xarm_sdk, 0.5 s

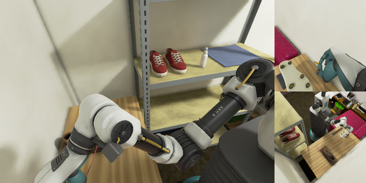R 639 -107 356, 17 31 -94, 94 22 24, 0, tips 17 38 106, 19 52 108, 7 44 64, -10 41 58, -22 41 52. Base. Camera 501 34 734, -26 -74 -62, -93 37 -6
arm.set_servo_cartesian([639.3, -107.0, 355.6, 165.4, -14.8, 107.1])
arm.set_gripper_position(0)
arm.move_thumb(17.4, 37.8, 106.1)
arm.move_index(19.0, 52.4, 107.9)
arm.move_middle(6.8, 44.3, 64.3)
arm.move_ring(-10.2, 41.3, 57.7)
arm.move_little(-21.6, 41.2, 52.2)
base.move(0.0, 0.0, 0.0)

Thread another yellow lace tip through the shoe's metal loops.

arm.set_servo_cartesian([637.6, -122.1, 353.9, 164.2, -16.5, 106.3])
arm.move_thumb(18.5, 41.9, 104.2)
arm.move_index(20.1, 49.0, 105.3)
arm.move_middle(6.8, 43.8, 64.5)
arm.move_ring(-10.4, 41.5, 57.7)
arm.move_little(-21.1, 40.8, 52.3)
base.move(0.1, 0.0, 0.0)
